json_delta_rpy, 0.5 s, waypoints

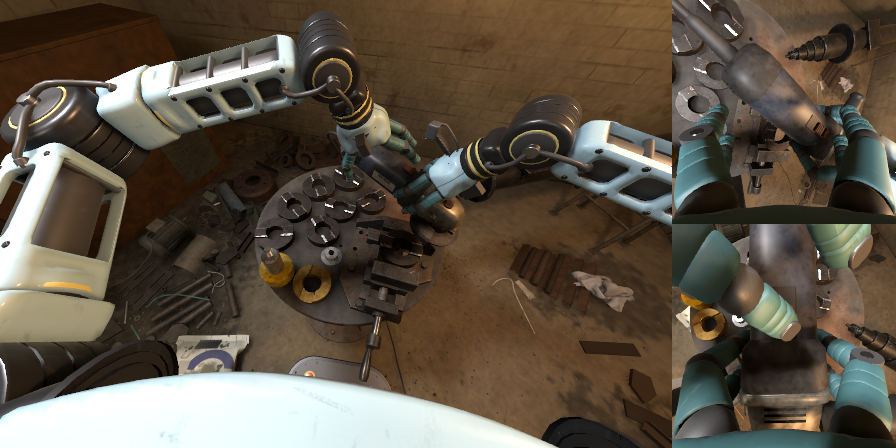R 483 -102 994, 31 44 -84, 82 -57 0, 55, tips 19 -36 130, 19 35 131, -19 41 131, -19 -41 131. L 502 -20 1049, 33 -38 -86, 6 -90 43, 112, tips 19 66 131, 19 -66 131, -19 -66 131, -19 67 131. Base. Head 9 54. Camera 129 10 1338, 58 9 -81, 15 -99 0

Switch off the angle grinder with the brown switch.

{"right": {"position": {"x": -1.6, "y": -0.8, "z": 5.1}, "rotation": {"roll": 0.2, "pitch": -0.3, "yaw": 0.1}, "grip": 0.36, "thumb": {"thumb_x": -0.3, "thumb_y": 26.1, "thumb_z": -6.8}, "index": {"index_x": 1.0, "index_y": -41.1, "index_z": -15.0}, "middle": {"middle_x": 1.0, "middle_y": -44.0, "middle_z": -13.0}, "ring": {"ring_x": 1.0, "ring_y": 43.0, "ring_z": -13.0}}, "left": {"position": {"x": -9.9, "y": -12.1, "z": -3.6}, "rotation": {"roll": -0.3, "pitch": 0.0, "yaw": -0.2}, "thumb": {"thumb_x": -0.1, "thumb_y": 0.7, "thumb_z": -0.2}, "index": {"index_x": 0.0, "index_y": 0.2, "index_z": 0.4}, "middle": {"middle_x": 0.0, "middle_y": -0.8, "middle_z": 0.4}, "ring": {"ring_x": 0.0, "ring_y": -0.1, "ring_z": 0.1}}, "base": {"forward": -0.1, "left": 0.0, "turn_left": 0.0}}
